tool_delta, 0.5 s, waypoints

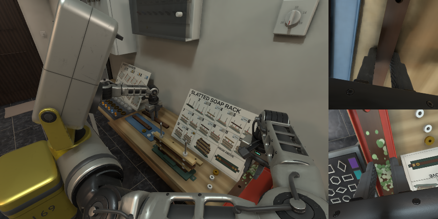R 290 471 357, -1 100 0, -65 -1 76, 23. L -76 630 918, 0 100 -1, 73 0 68, 23. Base. Camera 1425, -1 52 85, 100 1 0

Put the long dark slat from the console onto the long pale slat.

R454482630500499499494 L500500500500500500494 B500500500
